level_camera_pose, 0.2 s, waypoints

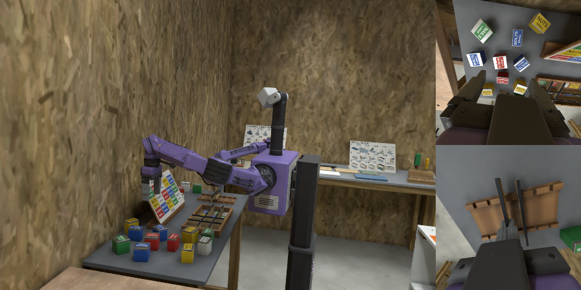R 47 626 2134, 0 100 0, -97 0 26, 4. L -253 462 1481, 0 100 0, 28 0 96, 94. Base. Camera 682, 1 16 99, 100 -5 0
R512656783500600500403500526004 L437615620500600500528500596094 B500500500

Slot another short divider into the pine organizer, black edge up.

R510650769500600501413500550000
